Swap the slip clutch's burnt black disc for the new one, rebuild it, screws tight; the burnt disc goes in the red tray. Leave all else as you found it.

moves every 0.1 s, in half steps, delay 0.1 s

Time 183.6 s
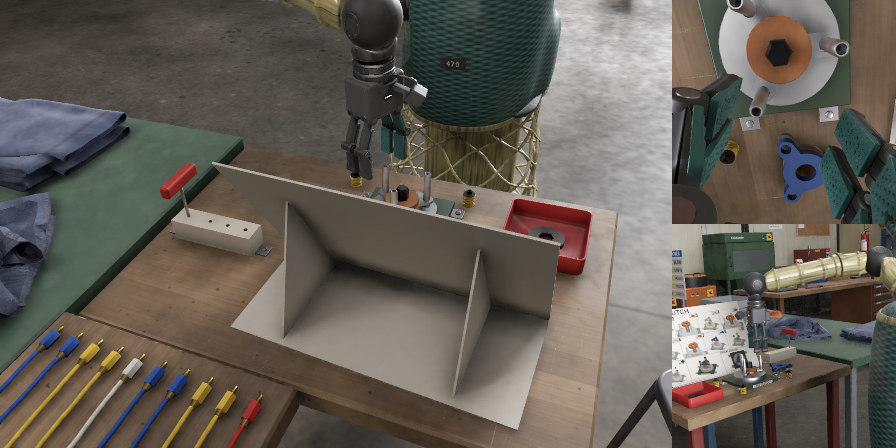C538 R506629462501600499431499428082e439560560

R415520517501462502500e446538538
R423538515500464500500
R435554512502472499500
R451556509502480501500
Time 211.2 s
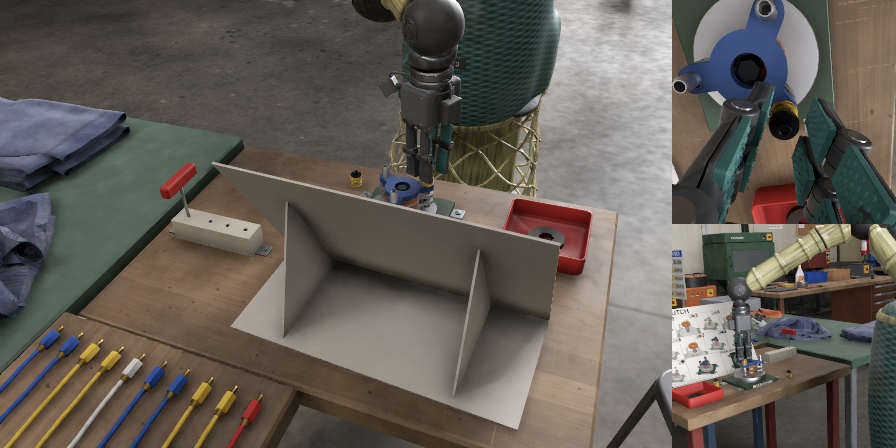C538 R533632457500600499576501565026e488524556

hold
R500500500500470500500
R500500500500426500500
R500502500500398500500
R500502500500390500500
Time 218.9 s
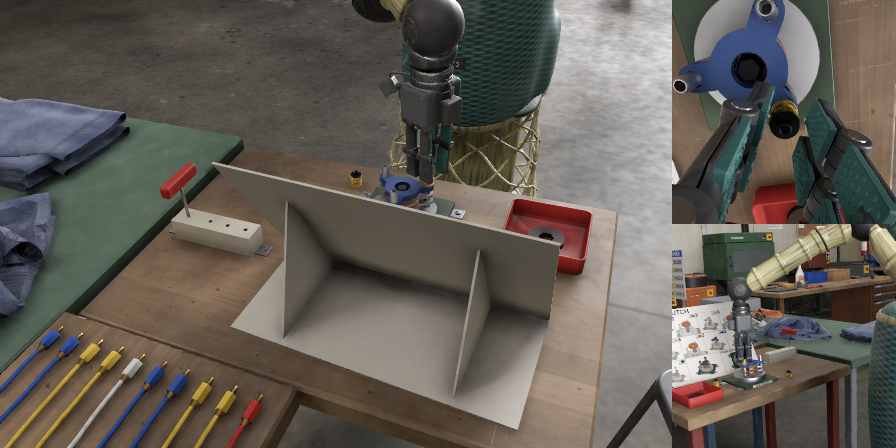C538 R533632457500600499574501567026e486525556

R500502500502412499500
R500502500502396499500
R500500500500392500500
R502498501500392500500
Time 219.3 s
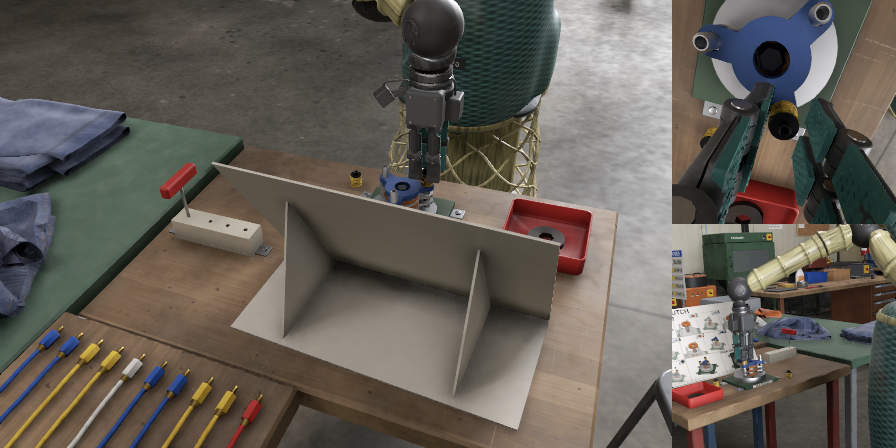C538 R533632457500600500520500598026e473534553

R500500500500390500500
R499502498500390500500
R502502499500390500500
R502500501500392500500
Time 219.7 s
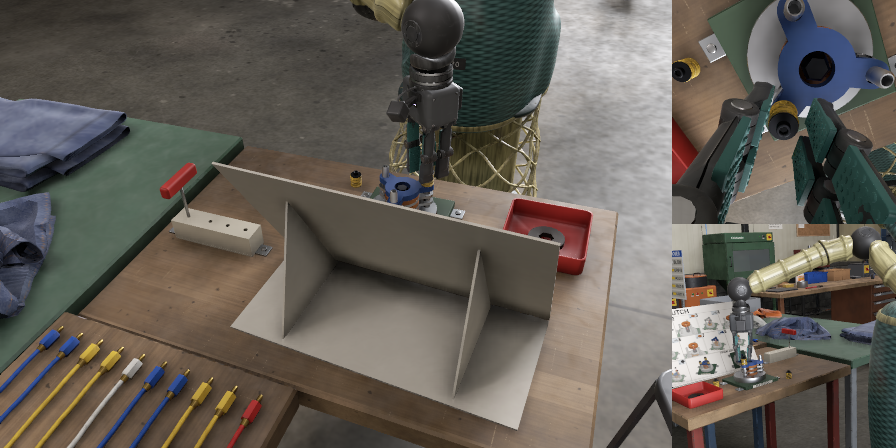C538 R533632457500600499432501573026e463545550

R500500500500392500500
R500500500500390500500
R500502500500392500500
R502502501500392500500
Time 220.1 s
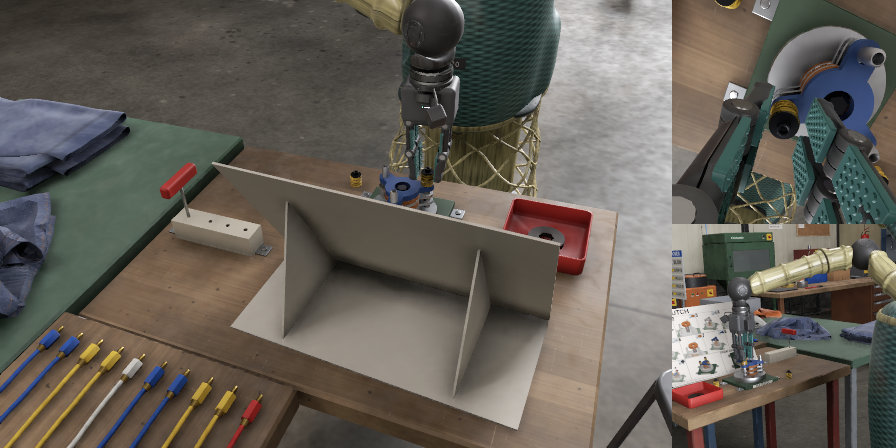C538 R533632457500600499400500500026e456554548

R501500502500394500500
R500500500500396500500
R500500500500396500500
R502502499501398502500
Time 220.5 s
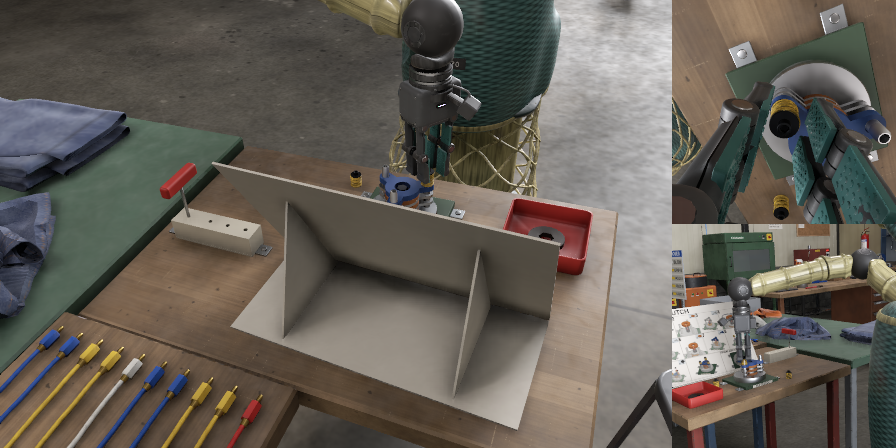C538 R533632457500600499425500434026e452563546

R500500500500398500500
R500500500502396499500
R500500500500396500500
R502500499500396500500
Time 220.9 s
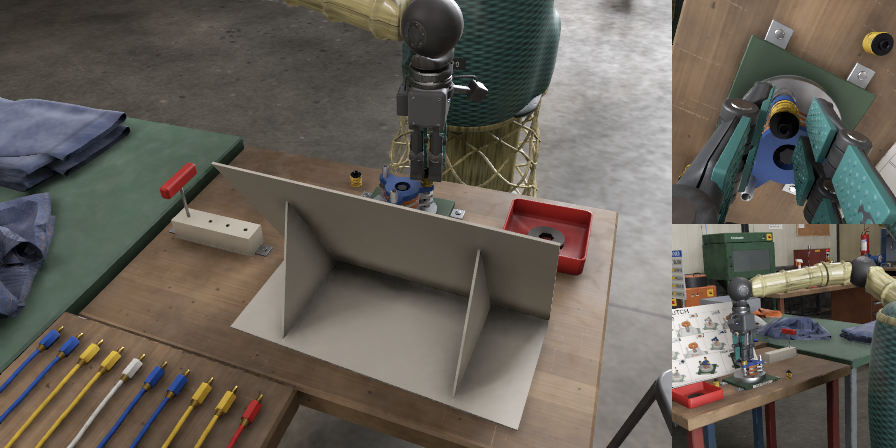C538 R532632457500600500493500400026e449570544

R502500499500396500500
R500500500500396500500
R500500500500396500500
R501500502501396502500
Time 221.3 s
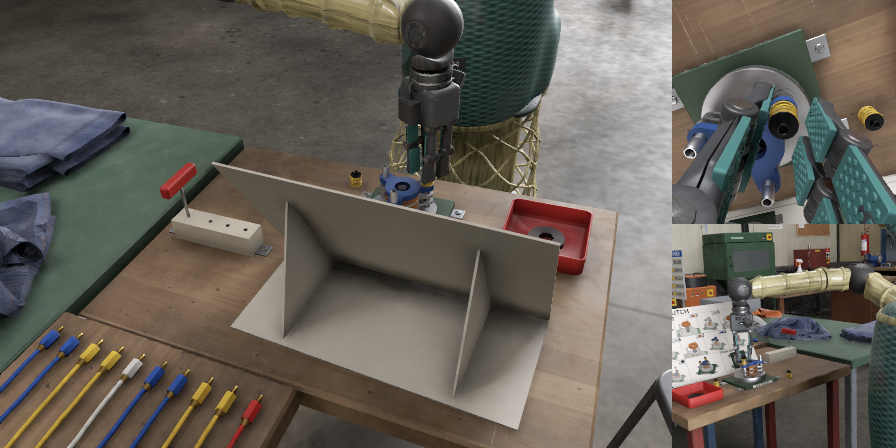C538 R532632457501600499566499425026e448576542

R500502500501396502500
R500500500500396500500
R500500500500396500500
R500500500500410500500e496528493
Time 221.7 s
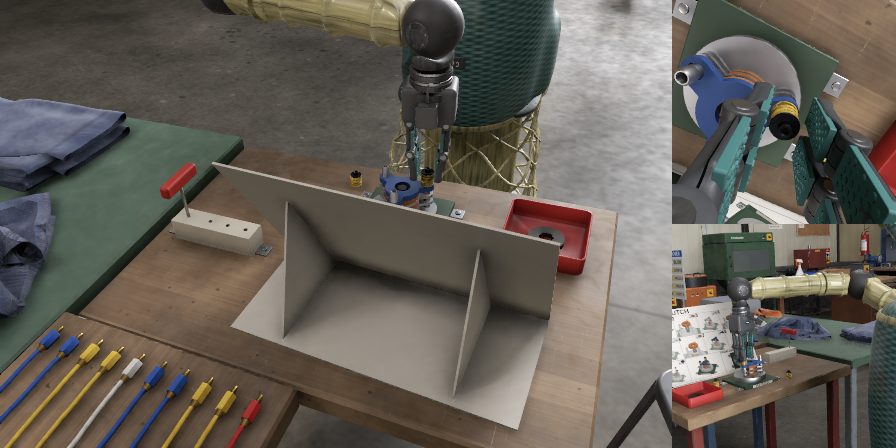C538 R532632457500600499600500496026e447582541

R502500499500450500500
R502500499500484500500
hold
R500500500500500500474
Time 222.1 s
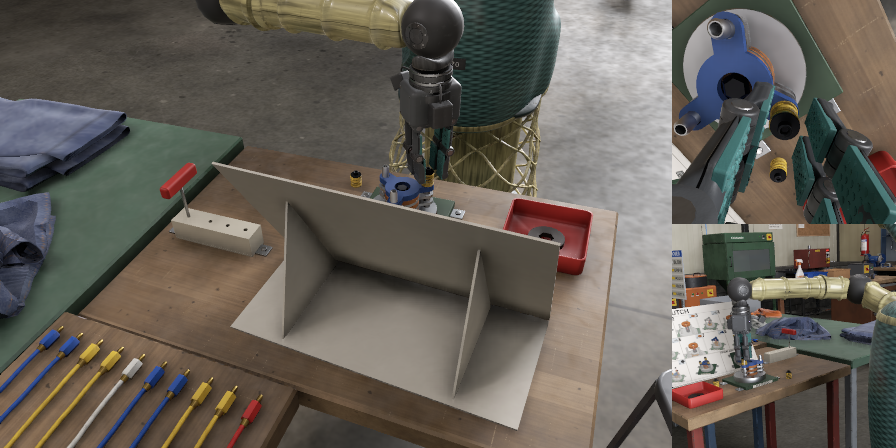C538 R532632457500600500596500528026e446584540

R500500500
hold
hold
R500500500500514500500
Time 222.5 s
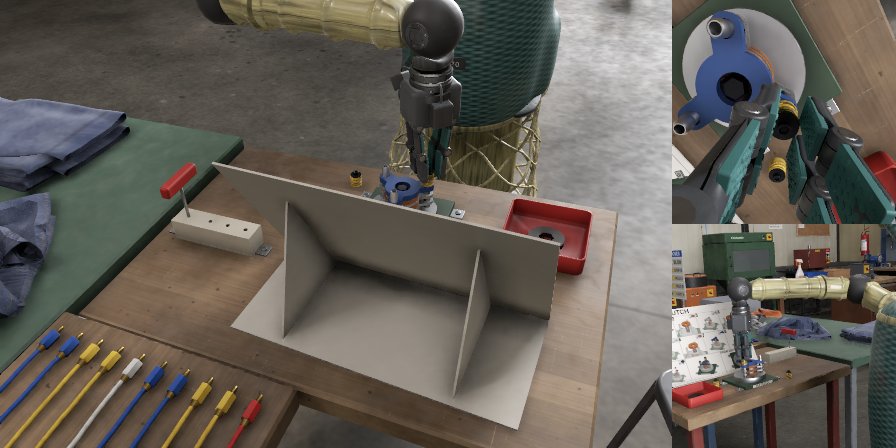C538 R532632457500600500596500528017e446584540

R500500500500554500500
R501500502500590500500
R501500502500602500500
R501500502501604502500
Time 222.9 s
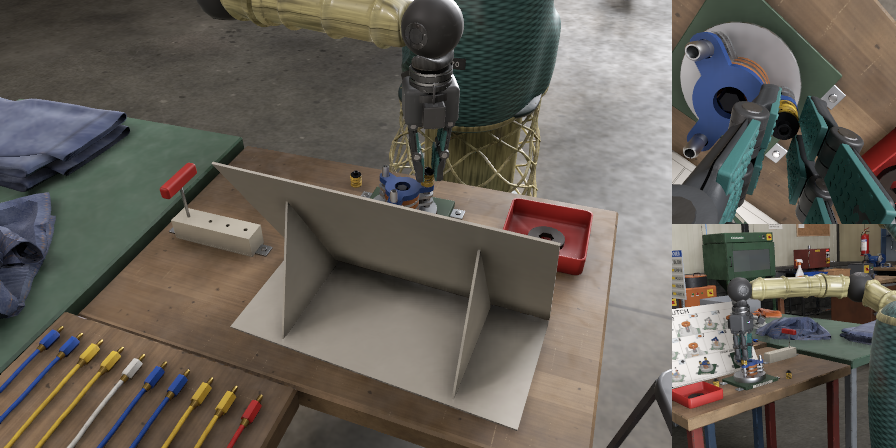C538 R532632457500600499598499481017e447580541

R501500502501604502500
R501500502500606500500e505478505
R501500502500604500500
R501500502500604500500
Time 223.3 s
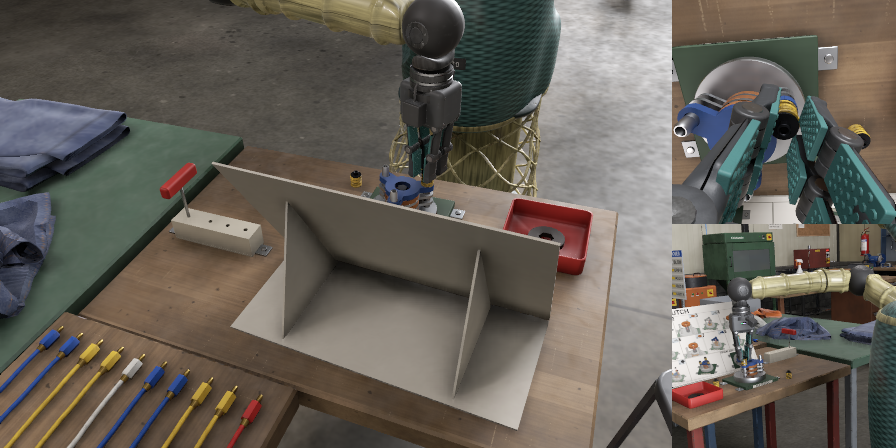C538 R533632457500600499555499417017e448574542

R501500502500604500500
R501500502500604500500
R501500502502606499500
R501500502502604499500
